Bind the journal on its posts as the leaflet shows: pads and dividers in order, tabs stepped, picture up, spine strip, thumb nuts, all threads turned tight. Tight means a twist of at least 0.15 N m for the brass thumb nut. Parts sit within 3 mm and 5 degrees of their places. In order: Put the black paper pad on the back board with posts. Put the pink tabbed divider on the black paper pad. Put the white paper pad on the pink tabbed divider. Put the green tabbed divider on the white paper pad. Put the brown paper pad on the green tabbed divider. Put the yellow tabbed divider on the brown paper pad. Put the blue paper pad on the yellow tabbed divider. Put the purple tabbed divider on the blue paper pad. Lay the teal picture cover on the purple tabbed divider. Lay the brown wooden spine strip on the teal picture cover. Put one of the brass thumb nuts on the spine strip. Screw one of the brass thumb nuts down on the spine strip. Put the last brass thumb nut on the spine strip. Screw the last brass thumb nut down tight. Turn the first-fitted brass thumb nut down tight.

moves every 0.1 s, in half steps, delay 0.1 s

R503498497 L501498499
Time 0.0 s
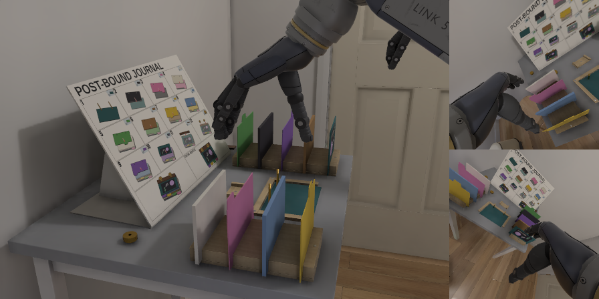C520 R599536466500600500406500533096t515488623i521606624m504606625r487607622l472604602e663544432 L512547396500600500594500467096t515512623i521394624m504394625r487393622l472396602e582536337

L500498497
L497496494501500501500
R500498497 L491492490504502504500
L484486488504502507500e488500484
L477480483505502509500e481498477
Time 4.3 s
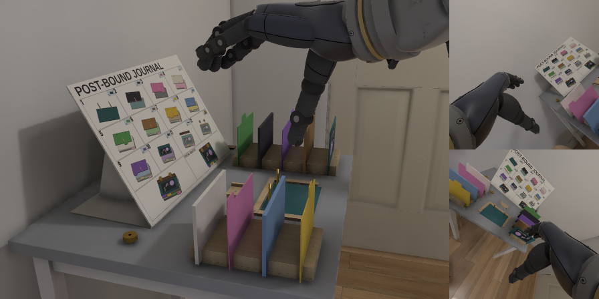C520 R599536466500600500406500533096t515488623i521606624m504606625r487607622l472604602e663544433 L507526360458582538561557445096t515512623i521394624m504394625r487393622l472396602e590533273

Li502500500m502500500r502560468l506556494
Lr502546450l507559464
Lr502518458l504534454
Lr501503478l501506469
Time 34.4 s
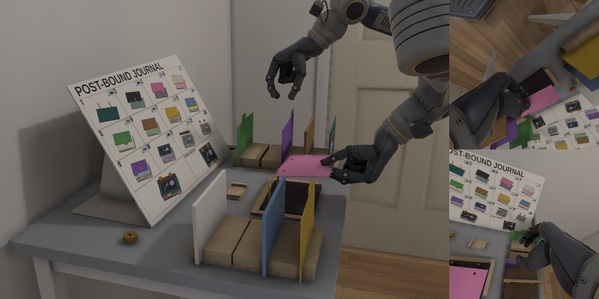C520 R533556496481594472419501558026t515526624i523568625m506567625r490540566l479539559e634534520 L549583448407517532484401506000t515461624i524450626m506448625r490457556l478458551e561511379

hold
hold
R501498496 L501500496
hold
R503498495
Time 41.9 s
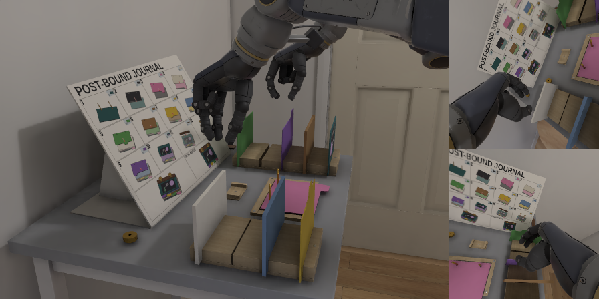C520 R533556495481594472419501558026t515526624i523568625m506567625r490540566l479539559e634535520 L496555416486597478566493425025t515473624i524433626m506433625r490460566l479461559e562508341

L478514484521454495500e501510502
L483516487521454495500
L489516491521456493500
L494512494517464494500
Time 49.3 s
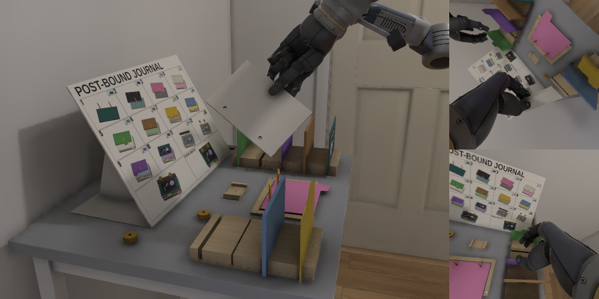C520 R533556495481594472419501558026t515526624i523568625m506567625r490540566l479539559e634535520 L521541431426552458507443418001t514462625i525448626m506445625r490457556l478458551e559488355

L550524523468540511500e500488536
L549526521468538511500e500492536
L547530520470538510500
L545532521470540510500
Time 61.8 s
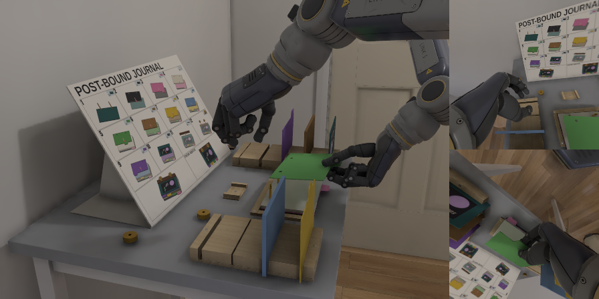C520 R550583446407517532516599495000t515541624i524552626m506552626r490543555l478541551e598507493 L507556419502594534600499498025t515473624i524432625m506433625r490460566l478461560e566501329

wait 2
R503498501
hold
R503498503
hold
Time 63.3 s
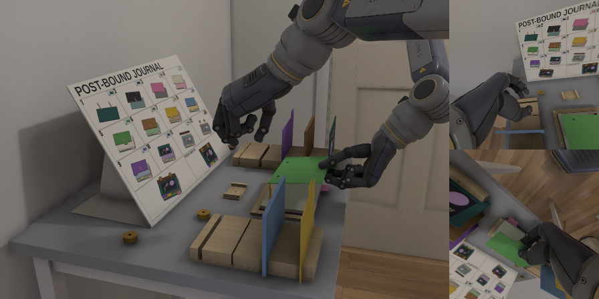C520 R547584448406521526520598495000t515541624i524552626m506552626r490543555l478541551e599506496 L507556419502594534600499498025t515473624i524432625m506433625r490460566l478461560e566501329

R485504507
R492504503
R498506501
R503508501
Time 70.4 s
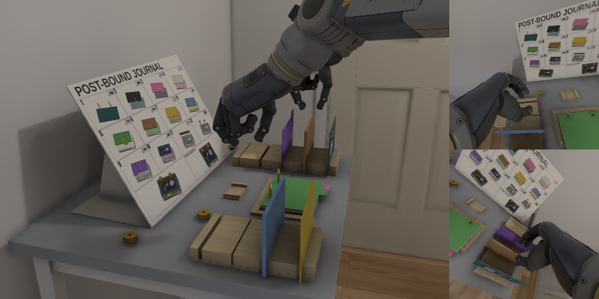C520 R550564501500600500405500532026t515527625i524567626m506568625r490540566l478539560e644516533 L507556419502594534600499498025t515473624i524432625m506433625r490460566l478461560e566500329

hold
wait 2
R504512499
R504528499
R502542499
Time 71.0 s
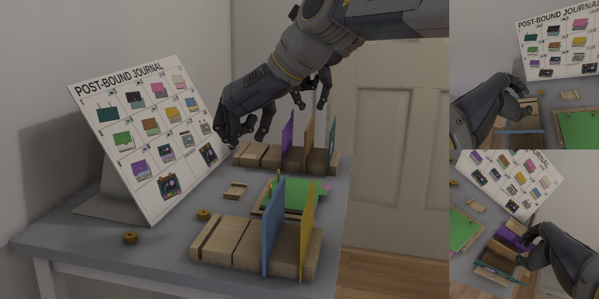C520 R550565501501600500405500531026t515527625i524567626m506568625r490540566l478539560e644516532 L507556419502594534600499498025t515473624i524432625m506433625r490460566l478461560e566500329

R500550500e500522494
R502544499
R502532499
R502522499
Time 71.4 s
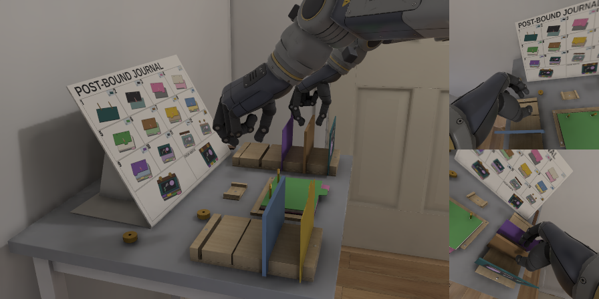C520 R550575501501600500405501531026t515527625i524567626m506568625r490540566l478539560e645521531 L507556419502594534600499498025t515473624i524432625m506433625r490460566l478461560e566500329

R502516499t500505500i500494500m500496500
R502508499t500506500i500493500m500495500
Rt500506500i500493499m500495500
Rt500505500i500493499m500495500
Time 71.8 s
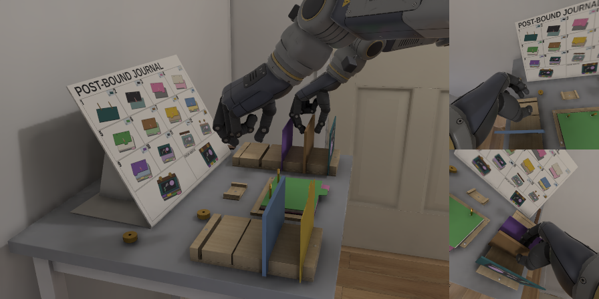C520 R550579501501600500405501531018t515530625i524562626m506564625r490540566l478539560e645523531 L507556419502594534600499498025t515473624i524432625m506433625r490460566l478461560e566500329

Rt500505500i500494500m500495500
Rt500505500i499495500m500495500
Rt500505500i499494500m500495500
Rt500500499i500499500m500495500
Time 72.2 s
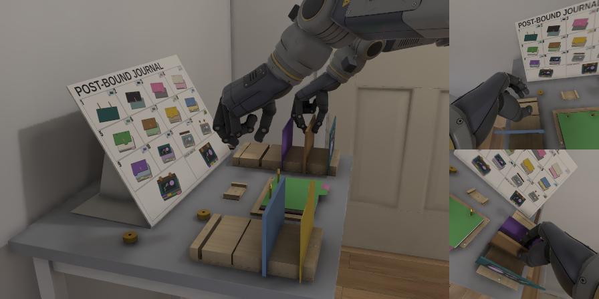C520 R550579501500600500405500532006t515536625i524555626m506558625r490540566l478539560e645523531 L507556419502594534600499498025t515473624i524432625m506433625r490460566l478461560e566500329

Rt500500499i500499499m500495500
Rt500506498i499495498m500499499
R504500499t501513497i499493498m499498498r500500498l501500498
Rt501517495i498491498m499496497r500500497
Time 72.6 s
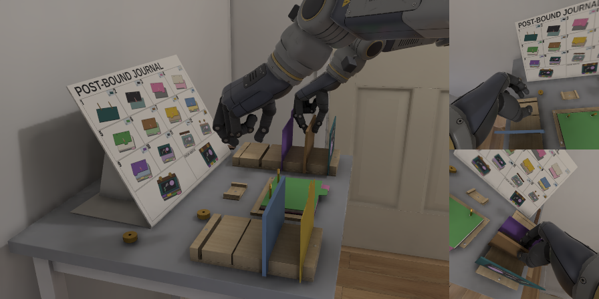C520 R550579501500600500405500532003t515536624i524554626m507554626r490540566l478539560e645523531 L507556419502594534600499498025t515473624i524432625m506433625r490460566l478461560e566500329

Rt501517495i498491497m499494497r500500497l501501497
Ri497490496r500500497
Rr500500497l501500498
Rm500494497r500500497l500500498
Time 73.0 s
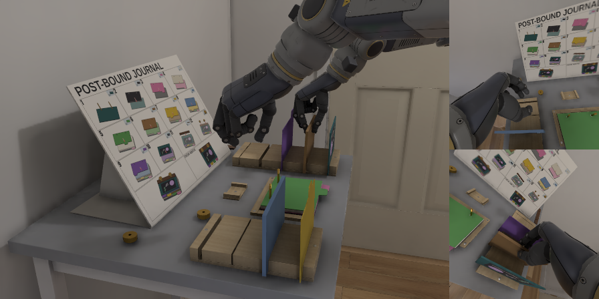C520 R550579501500600500405500532001t515538625i524554626m506554625r490540562l479540556e645523531 L507556419502594534600499498025t515473624i524432625m506433625r490460566l478461560e566500329

hold
Rr500500497l500500498
hold
Rr500501497l500501498
R502496499
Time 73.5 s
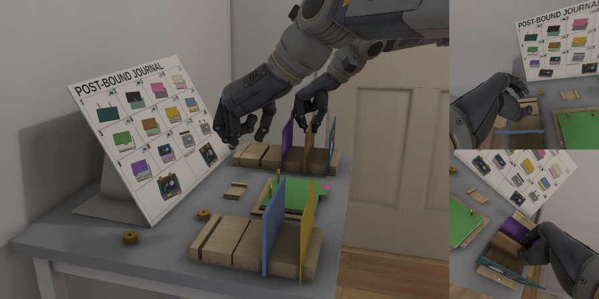C520 R550579501500600500405500532001t515538625i524554626m506554625r490540558l479540553e645523531 L507556419502594534600499498025t515473624i524432625m506433625r490460566l478461560e566500329

R502480499
R502456499i497489496r499501499l500501499
R502428499e492462509
R502410499e489450510
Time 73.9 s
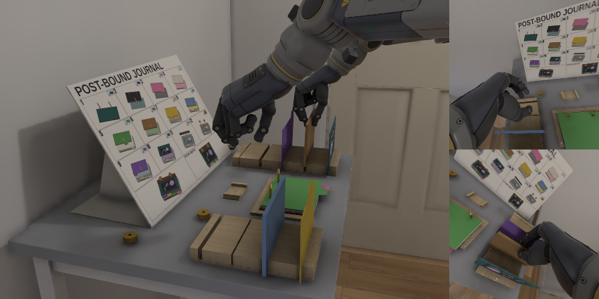C520 R550573501500600500405500532001t515538625i524554626m506555625r490542557l478541552e645521531 L507556419502594534600499498025t515473624i524432625m506433625r490460566l478461560e566500329

R502396499t502516494i498490496r500502499e489442510
R501388497e485444505
R501402496508492497500e482442502
R500428494515480495500
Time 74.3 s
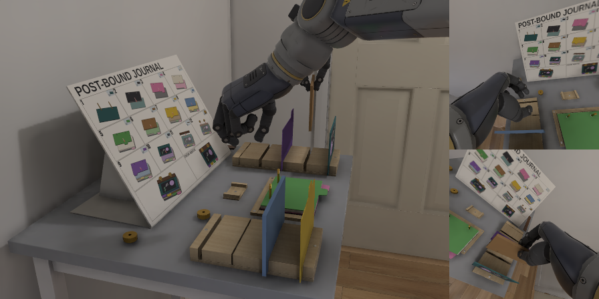C520 R550550501500600501405500531001t514538625i524553626m506555625r490543556l478542551e643510533 L507556419502594534600499498025t515473624i524432625m506433625r490460566l478461560e566500329

R501456489523470492500
R502474487528464490500
R502484480532462489500
R501486477532460489500e475464489
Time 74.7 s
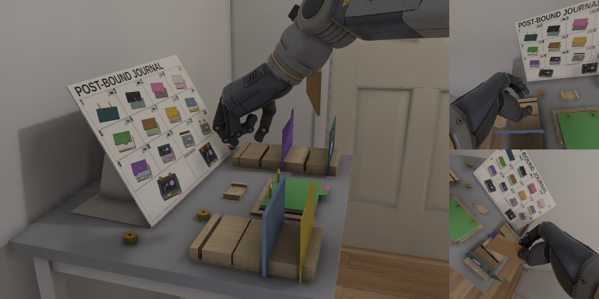C520 R550541499504598520400503508001t514538625i524553626m506555625r490543556l478542551e639500533 L507556419502594534600499498025t515473624i524432625m506433625r490460566l478461560e566500329

R501488472532460489500e475464487
R502490470530462490500e471472484
R504492467530462490500e471474482
R503494465530460490500e470474481
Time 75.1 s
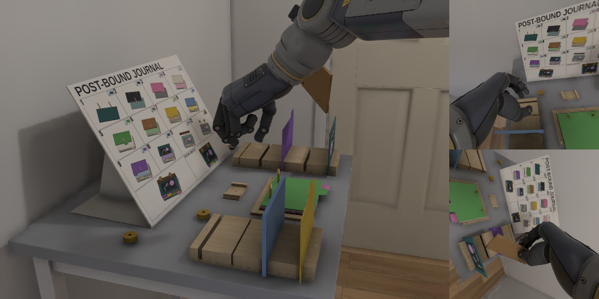C520 R550538494502590544403513479001t514538625i524553626m506555625r490543556l478542551e633492530 L507556419502594534600499498025t515473624i524432625m506433625r490460566l478461560e566500329

R504498463532460489500t503516494e470474479
R504500461532460489500
R503500459530460490500
R505504458530462490500
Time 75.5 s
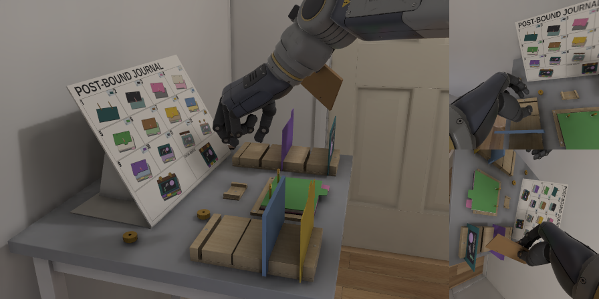C520 R550538486492576564415529456001t515538625i524553626m506555625r490543556l478542551e627487525 L507556419502594534600499498025t515473624i524432625m506433625r490460566l478461560e566500329

R504506456530462490500
R504510456530460490500
R506512456530460490500e468484469
R507514458532462489500e468482467
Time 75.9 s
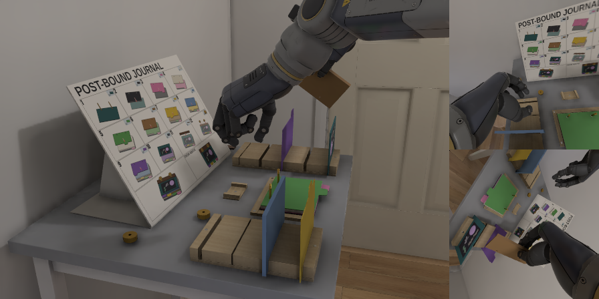C520 R549539477476560576434547442001t515538625i524553626m506555625r490543556l478542551e620483519 L507556419502594534600499498025t515473624i524432625m506433625r490460566l478461560e566500329

R507518458532462489500e467488465
R505522458530460490500
R505524458530460490500
R507526459530460490500
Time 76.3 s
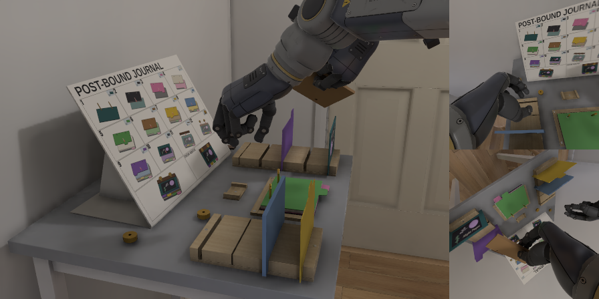C520 R549543468456544579457567439001t515538625i524553626m506555625r490543556l478542551e613481512 L507556419502594534600499498025t515473624i524432625m506433625r490460566l478461560e566500329

R506530462530460490500
R507534464530462490500t504516494
R506536466530462490500e474500460
R506540468530460490500
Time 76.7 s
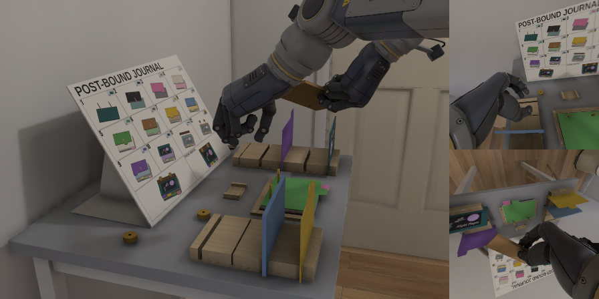C520 R549550459437530571481583448001t515538625i524553626m506555625r490543556l478542551e606482504 L507556419502594534600499498025t515473624i524432625m506433625r490460566l478461560e566500329

R505542471530460490500
R506546475532460489500
R505550477530460490500
R506554479530462490500
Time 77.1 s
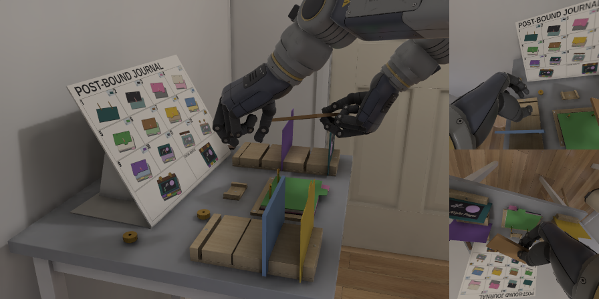C520 R549560452419520555501594467001t515538625i524553626m506555625r490543556l478542551e601483495 L507556419502594534600499498025t515473624i524432625m506433625r490460566l478461560e566500329

R506558485530462490500
R504560488528462488500
R504562492521474493500e489548485
R503560495509488497500e492556494
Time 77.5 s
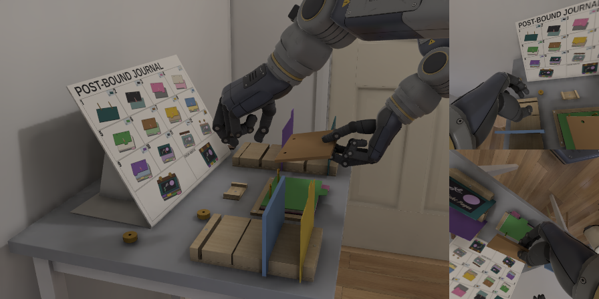C520 R549573448408517534515599491001t515538625i524553626m506555625r490543556l478542551e597489489 L507556419502594534600499498025t515473624i524432625m506433625r490460566l478461560e566500329

R505550496e496552493
R504536499500498500500
R504520501e502528506 Le499504504
R503504501500500500500e503514509
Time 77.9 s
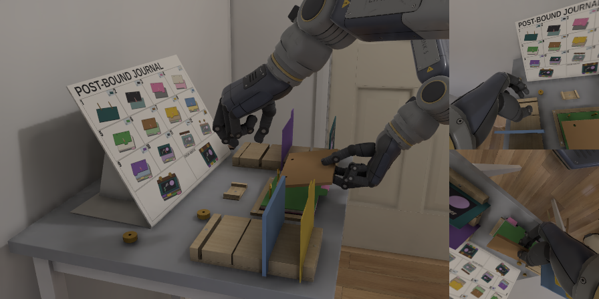C520 R549583447406517531516599495001t515538625i524553626m506555625r490543556l478542551e596499488 L507556419502594534600499498025t515473624i524432625m506433625r490460566l478461560e566500329

hold
hold
hold
hold
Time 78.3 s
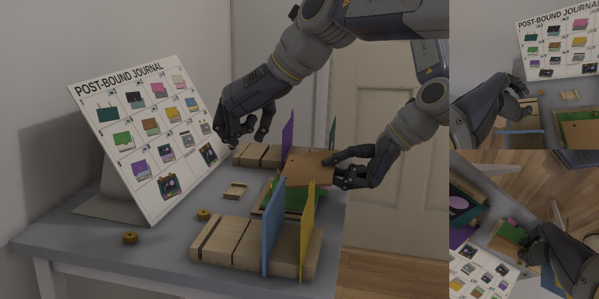C520 R549583447407517531516599495001t515538625i524553626m506555625r490543556l478542551e596501489 L507556419502594534600499498025t515473624i524432625m506433625r490460566l478461560e566500329

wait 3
R492504507495502504500
R482508510492502507500
R478508510492500509500
R478506510494500506500
R482506508495500504500
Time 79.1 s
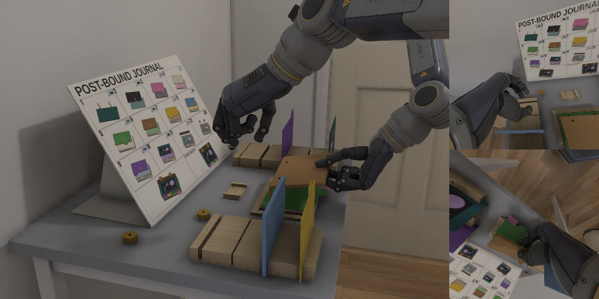C520 R546585448406515532512599490001t515538625i524553626m506555625r490543556l478542551e597503490 L507556419502594534600499498025t515473624i524432625m506433625r490460566l478461560e566500329

R487504506e506516511
R495504504e506520513
R501504502e507524508 Le496494501
R502508499
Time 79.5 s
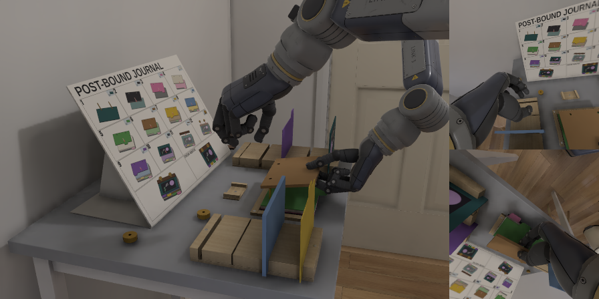C520 R542586450406514531510599488001t515538625i524553626m506555625r490543556l478542551e598506493 L507556419502594534600499498025t515473624i524432625m506433625r490460566l478461560e566501329

R502510499
R504510499
R502506499
R503506501
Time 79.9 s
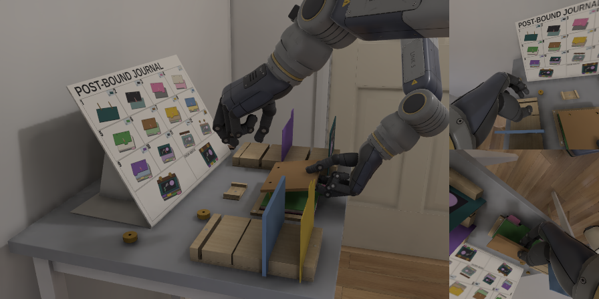C520 R542588449406514531511599488001t515538625i524553626m506555625r490543556l478542551e599509493 L507556419502594534600499498025t515473624i524432625m506433625r490460566l478461560e566500329

R503506503
R503506503499500498500
R503504501
R502502499i497489496
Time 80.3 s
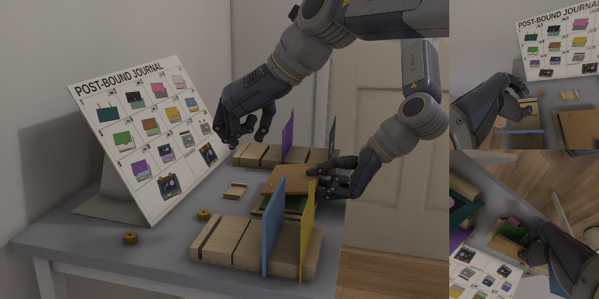C520 R542590450406515531511599488001t515538625i524553626m506555625r490543556l478542551e599509493 L507556419502594534600499498025t515473624i524432625m506433625r490460566l478461560e566500329

hold
hold
hold
R503496501499500492500t502508498i498495498m500497499 L523504486492506503500
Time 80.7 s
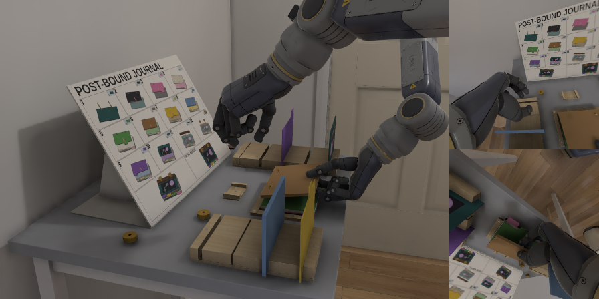C520 R542591450406515531512599488001t515537625i525552626m506555625r490543556l478542551e599510493 L507556419502594534600499498025t515473624i524432625m506433625r490460566l478461560e566500329

R503494501499500484500t500501500i500501500m500499500 L544512468482514504500
R502492499501498477500t500499500i500502500m500502500e499486503 L566518450472524505500e520478466
R503492501499498473500t500498500i500503500m500503500e498470501 L579522441468528506500e526472464
R503492501496498470500t500497500i500503500m500504500e497466499 L575522447470526506500e523472469
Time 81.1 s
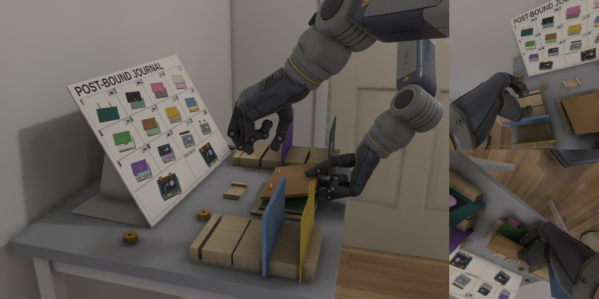C520 R542590450408525531523597488004t515536625i525554626m506556626r490543556l478542551e599507494 L515559412502597522599501487026t515473624i524432625m506433625r490460566l478461560e569497324

R502494499496498470500t500495499i501509499m500506499r500499502l500499501e501482504 L560518459476522504500e519478475
R502500499494498470500t500497499i500509499r500496504l500499504 L544514468482516502500e513482487
R503506501493500473500i499504499m500503500r500499505l500499503 L533510478486510503500e509488489
R508508499492500477500i499499500r500499503l501499505 L518504490492506501500
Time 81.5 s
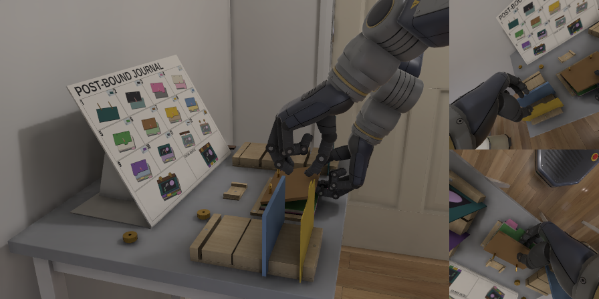C520 R543590449416547528544588485016t515532624i525563625m506562625r490542558l478541553e599502495 L528563401501600504596501471026t515473624i524432625m506433625r490460566l478461560e574492318

R516506497494500481500r500501504l501499504
R524502496496500487500m500499500l501499504 L503498501
R527494493m500498500r500500503l500500502e501490504
R529488492499500498500
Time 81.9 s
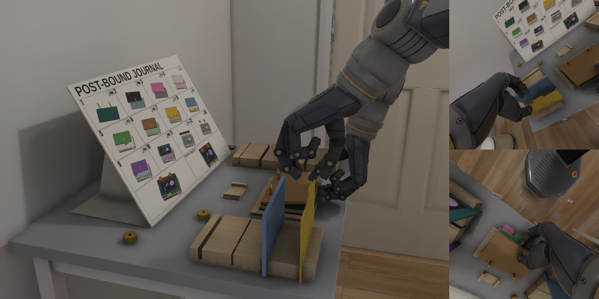C520 R546592448424560526557580481016t515532624i524562626m506563625r490541563l479539558e599503496 L530564400500600500595500468026t515473624i524432625m506433625r490460566l478461560e574491317

R525486492r500500502l500500501
R515490495r500499501
Rr500499501
hold
